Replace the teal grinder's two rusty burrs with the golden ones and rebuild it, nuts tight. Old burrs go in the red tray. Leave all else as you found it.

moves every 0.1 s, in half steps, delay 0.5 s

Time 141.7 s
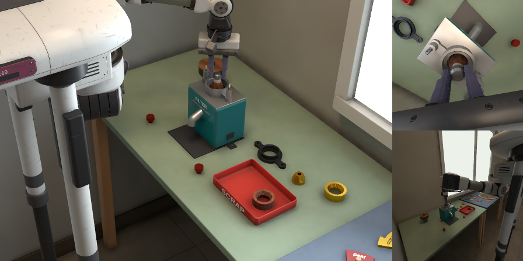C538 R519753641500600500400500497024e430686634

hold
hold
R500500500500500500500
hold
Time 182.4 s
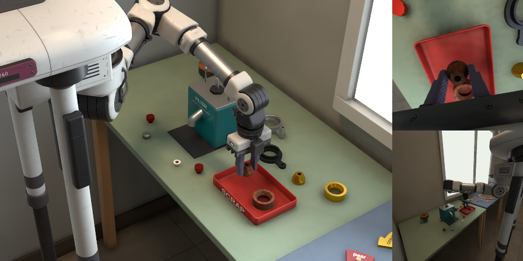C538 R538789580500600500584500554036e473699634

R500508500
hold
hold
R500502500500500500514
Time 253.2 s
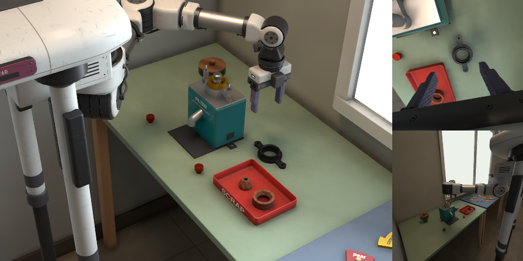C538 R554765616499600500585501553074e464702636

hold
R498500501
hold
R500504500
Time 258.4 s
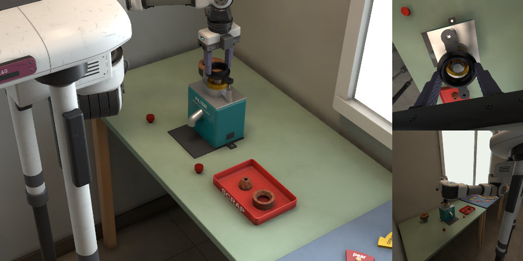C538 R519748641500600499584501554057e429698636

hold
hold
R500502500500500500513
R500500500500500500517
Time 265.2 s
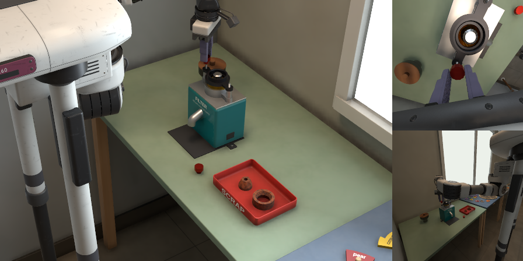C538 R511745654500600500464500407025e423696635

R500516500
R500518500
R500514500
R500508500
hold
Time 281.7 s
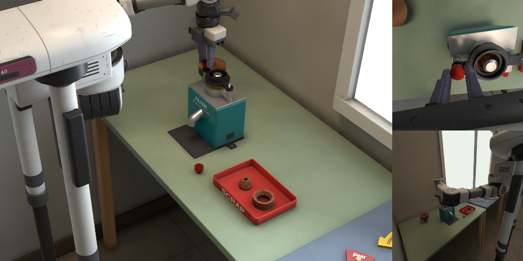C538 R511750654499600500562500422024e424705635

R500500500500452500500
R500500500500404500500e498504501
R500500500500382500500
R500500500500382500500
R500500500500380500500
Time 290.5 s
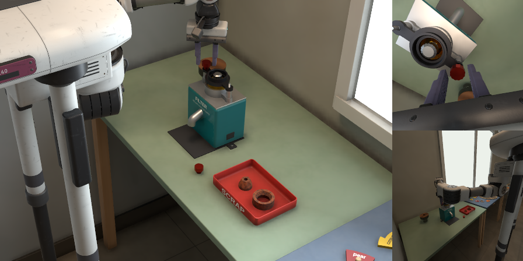C538 R511750654500600500400500502036e423701635

R500500500500466500500
hold
hold
R500500500500500500500
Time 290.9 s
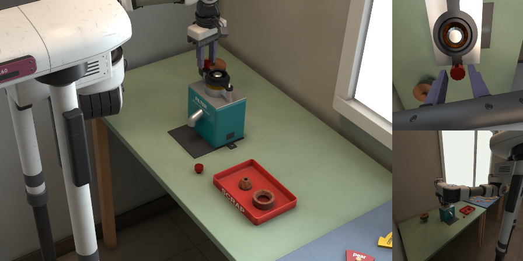C538 R511750654500600500434500425036e423700635

hold
hold
hold
R500500500500548500500
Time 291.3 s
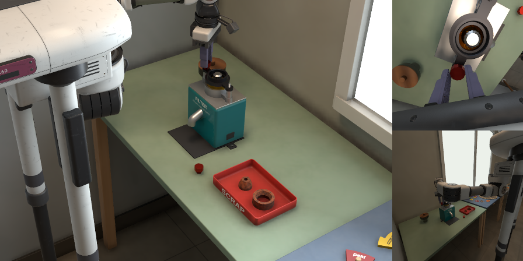C538 R511750654500600500464500407025e423699635

R500500500500596500500
R500500500500616500500e504512502
R500500500500618500500
R500500500500618500500
R500500500500618500500
R500500500500618500500
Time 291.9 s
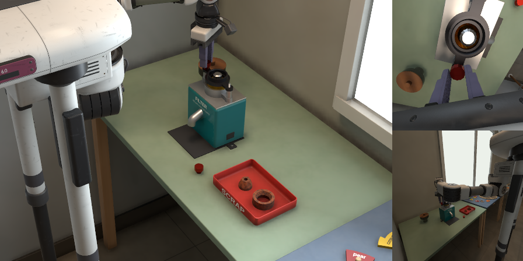C538 R511750654500600500444500417025e423699635

R500500500500620500500e504512502
R500500500500620500500
R500500500500618500500
R500500500500618500500
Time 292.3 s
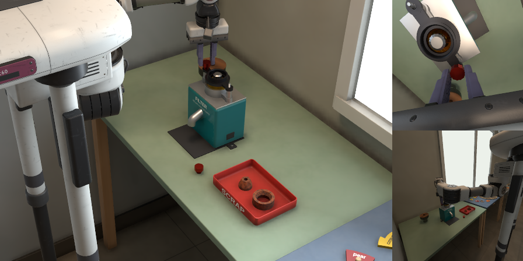C538 R511750654500600499403500477025e423701635

R500500500500618500500
R500500500499618498500
R500500500499618498500e497512500
R500500500499620498500
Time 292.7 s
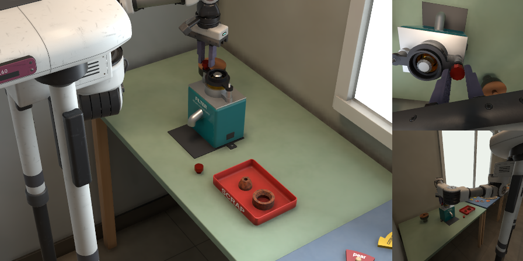C538 R511750654499600500426500567025e424703635

R500500500500620500500
R500500500500618500500
R498500501500616500500
R498500501500604500500e500506500
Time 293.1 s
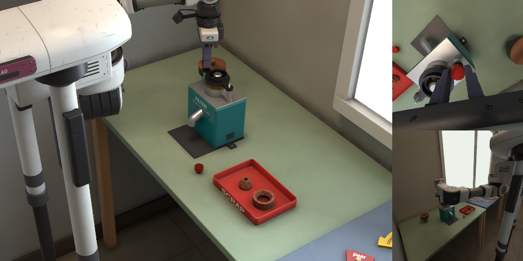C538 R511750654499600500501500600025e424703635

R498500501500590500500
R500500500500580500500
R500500500500572500500
R500500500500564500500
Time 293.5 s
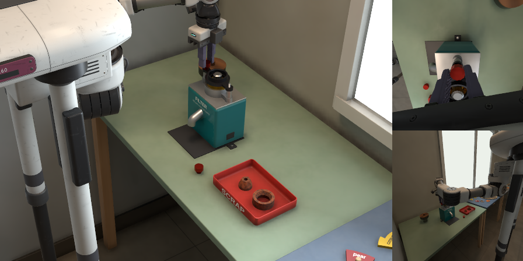C538 R511750654500600500577500564025e424704635

R500500500500558500500
R500500500500552500500
R500500500500544500500
R500500500500526500500
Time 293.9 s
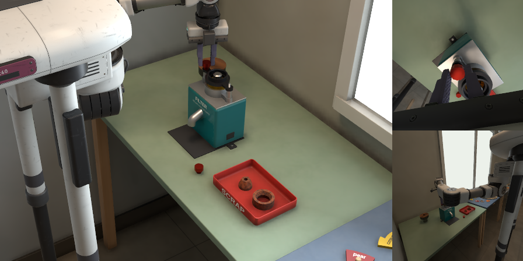C538 R511750654500600500599500512025e424705635

hold
R500500500500504500500
hold
hold
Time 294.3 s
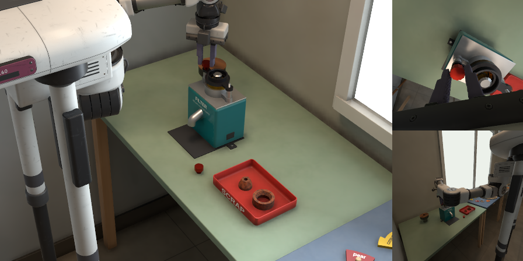C538 R511750654500600500595500467025e424705635

R500500500500500500510
R500500500500500500509
hold
hold
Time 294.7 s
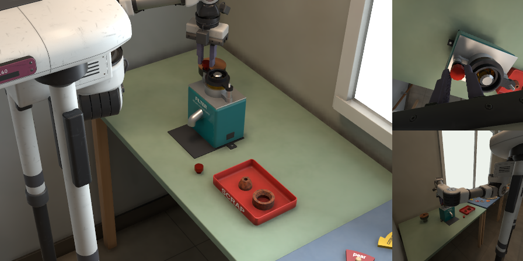C538 R511750654500600500592500460025e424705635

R500500500500500500504
hold
hold
hold
R500498500
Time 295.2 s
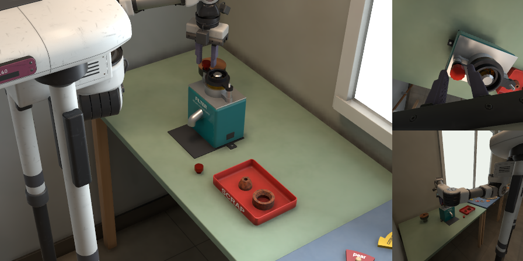C538 R511750654500600500592500460034e424705635

R500486500
R500472497500498500500e496476498
R497472476500486500500e495460497
R495480449500468500500e483462493
R494492415499442498500e481480493
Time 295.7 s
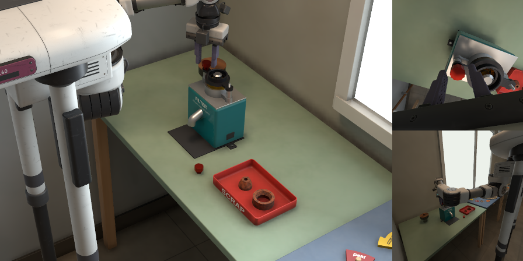C538 R511750654500600500592500460038e424705635

R491500390499418498500
R490510383500404500500
R490522386498398501500
R491534393497394500500
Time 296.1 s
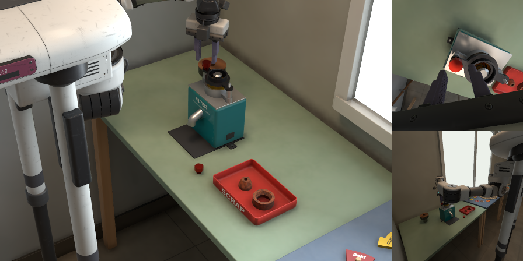C538 R511746650500600500594500466038e423700635

R492544400497394500500
R492554409497394500500
R494566417497394500500
R495580427500394500500
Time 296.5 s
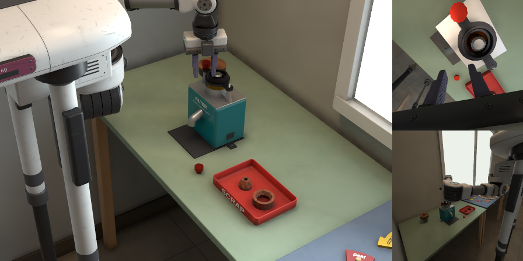C538 R509746628500600501597500525038e419696633

R496594437500396500500
R497604452497402500500
R498606467497412500500
R498588480500434500500
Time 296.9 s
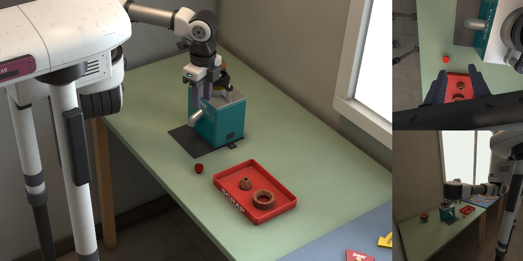C538 R507757608500600500552500585038e420695634

R498562491500458500500
R500532497500480500500
hold
R500500500
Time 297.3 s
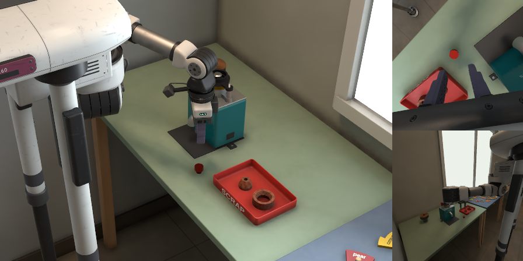C538 R506777597500600499483501599038e425702636

R500498500500500500500
R500502500
R498522501
R498544501
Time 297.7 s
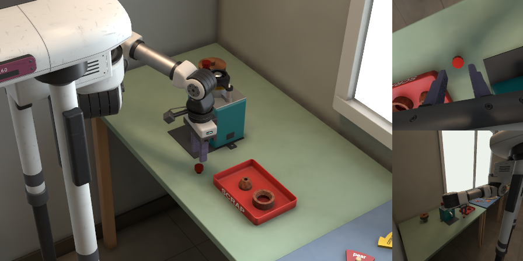C538 R506788595500600499457500590038e427711636

R500552500
R500546500e505534496
R499528498e500522497
R498510501
hold
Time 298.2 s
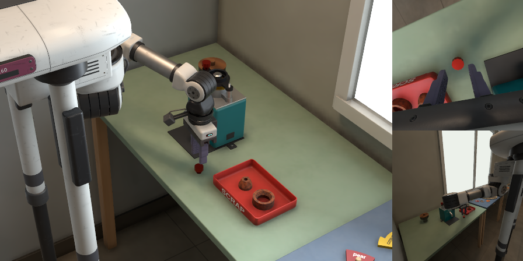C538 R506791595500600499457500590038e428712636

hold
R502502499500500500479
R502502499500500500462
R500502500
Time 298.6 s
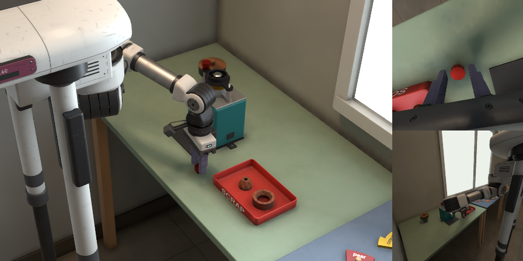C538 R506799595500600499457500590038e428718635

hold
hold
R500498500
R500488500
R500474500500496500500
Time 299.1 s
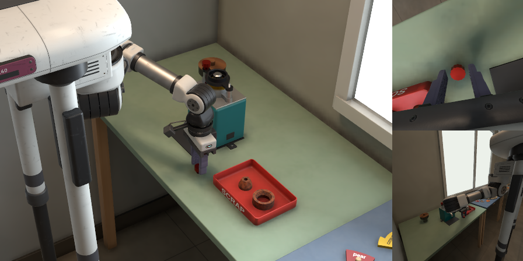C538 R506799595500600499457500590038e429718635

R503444503500476500500
R504416505500452500500
R506394513500426500500
R511384522500408500500
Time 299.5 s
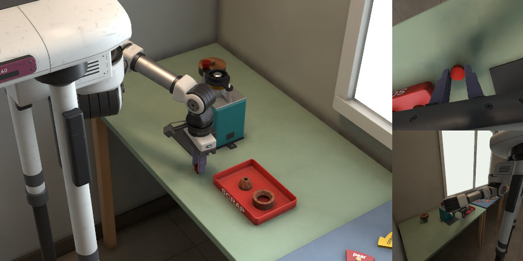C538 R506799595500600499457500590024e428718635

R518386532498398501500
R526394541498394501500
R532402552500392503500
R537410560500394503500
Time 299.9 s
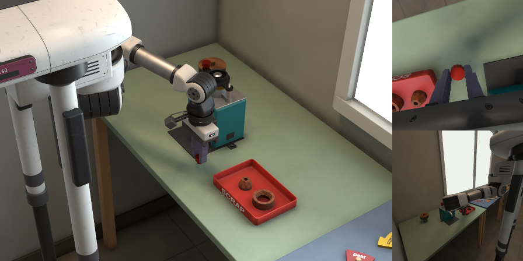C538 R507788595500600499442500582024e427714636

R545422572500394500500
R551432583500398500500e528460502
R553448587500410500500
R549468582500426500500
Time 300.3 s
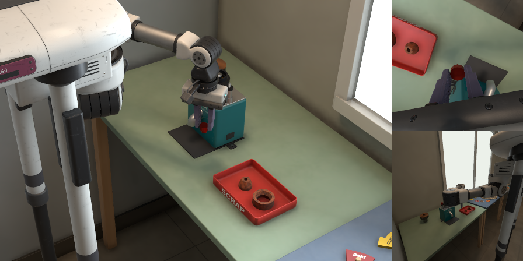C538 R509768600500600499406500534024e426705636

R534492560503452500500
R520508535503476500500
R509512513502492499500
R503506503
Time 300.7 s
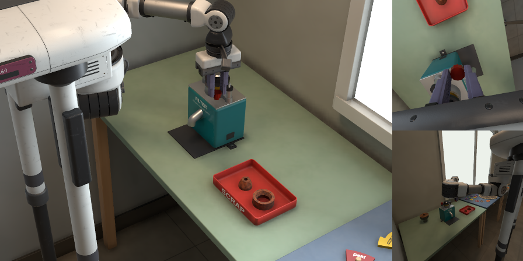C538 R519748616500600499413499451024e431695636

R500500500500500500500
hold
R500500500
R500504500
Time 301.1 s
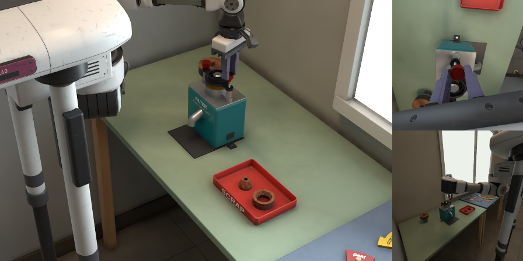C538 R527745629499600500437499422024e437692637

R500508500
R500514500
R500518500
R500518500
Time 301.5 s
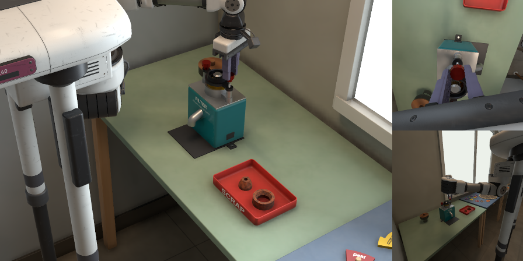C538 R527745629500600500438500421024e437692637

R500514500
R500508500
R500504500
hold
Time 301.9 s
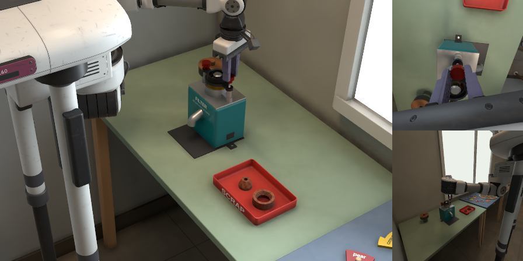C538 R527746629500600500438500421024e437693637

hold
R500504500500548500500
R500504500500596500500
R500504500500618500500e500524503
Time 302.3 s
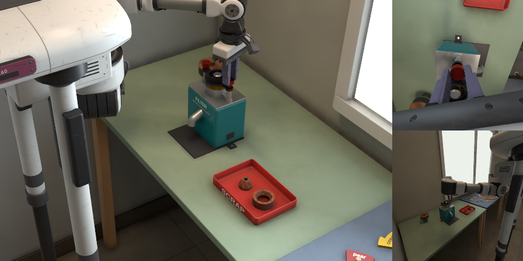C538 R527749629500600500438500421024e437694637

R500504500500620500500
R500504500499622498500
R500504500499622498500
R500504500499622498500
R500504500500622497500
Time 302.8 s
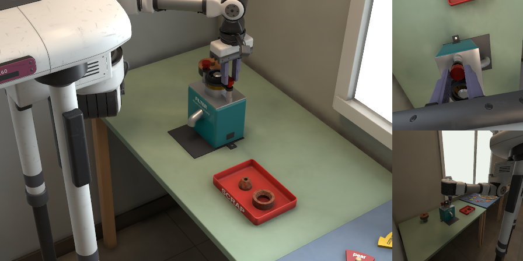C538 R527749629500600500411499454024e437695637

R500504500500622497500e498520501
R500504500499622498500
R500504500500622500500
R502504499500620500500
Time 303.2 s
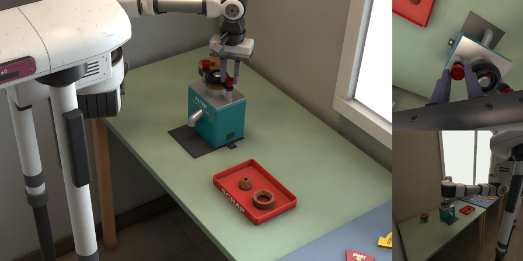C538 R527749629499600499404500528024e437698637

R502504499499620498500e500516500
R500504500499620498500
R500504500500622500500
R502504499500622500500
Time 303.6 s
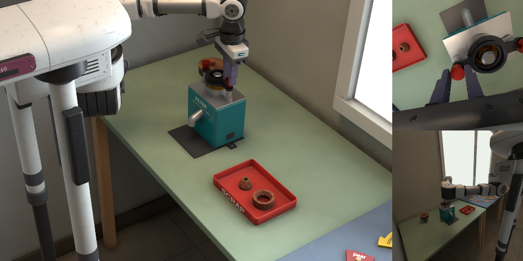C538 R527749629500600500470500595024e437701638

R502504499500622500500e504516502
R502504499500620500500
R502504499499620498500
R502504499499622498500
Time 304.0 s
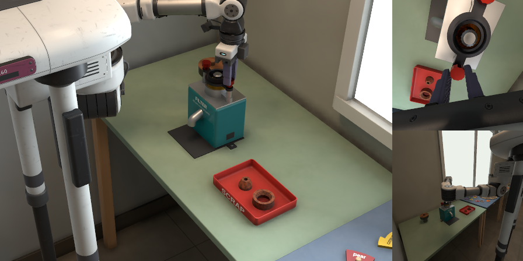C538 R527749629500600500553500585024e438703638

R502504499500622500500
R502504499500622500500
R500504500499620498500e496480498
R500504500499614498512
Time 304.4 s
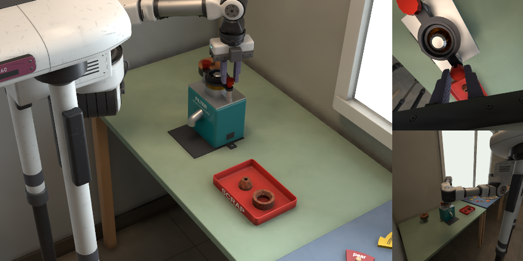C538 R527749629500600500599500514024e438705638

R500504500500576500500
R500504500500534500500
R500504500499510498500
hold
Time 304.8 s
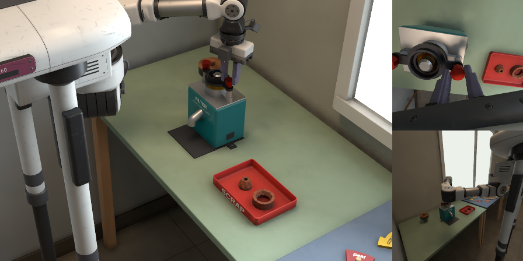C538 R527749629499600500574500433024e438705638

hold
hold
hold
R500500500501452502500
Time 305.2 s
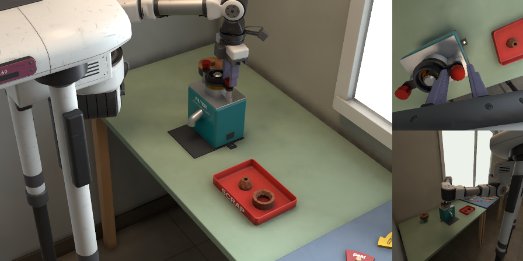C538 R527750629499600500537500407036e438703638

R500500500501404502500
R500500500500382500500
R500500500500380500500
R500500500500380500500
R500500500500380500500
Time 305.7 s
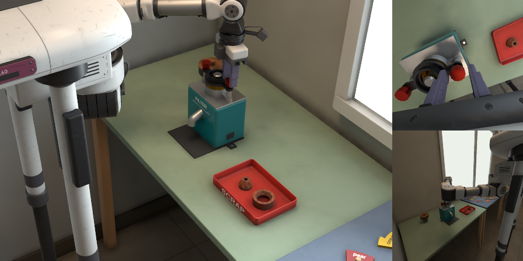C538 R527750629500600499537499407036e438703638

R500500500500380500500
R500500500500380500500
R500498500500380500500
R500498500500380500500e497494500
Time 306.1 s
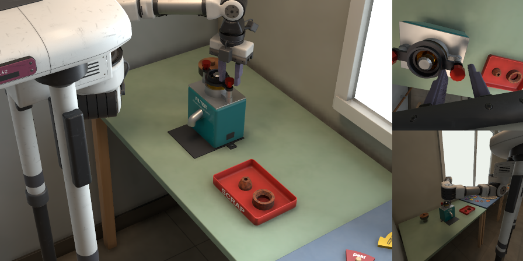C538 R527750629500600500591500458036e437701638

R500500500500380500500
R500502500500380500500
R500500500500380500500
R500498500500380500500
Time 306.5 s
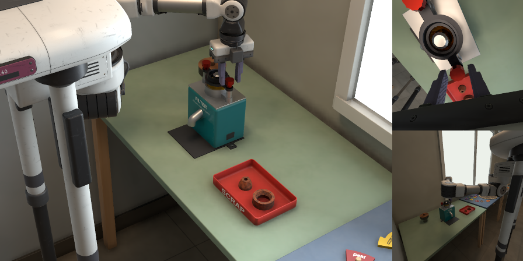C538 R527750629500600500595500532036e437698637

R500498500500380500500
R500500500499380498500
R500500500500380500500
R500500500500380500500
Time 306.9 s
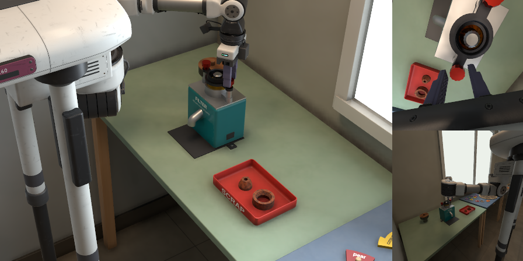C538 R527750629500600500526500597036e437695637

R502500499500380500500
R500500500500380500500
R500500500498380501500
R500498500498380501500
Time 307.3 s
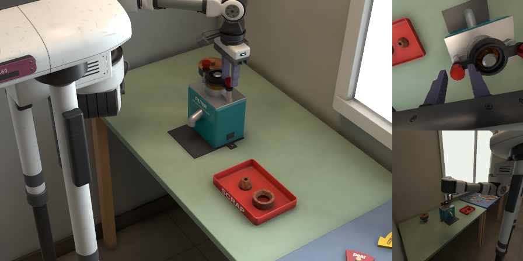C538 R527750629500600500443500582036e437692637

R500500500500380500500
R500500500500388500464
R500500500500424500500
R500500500500466500500
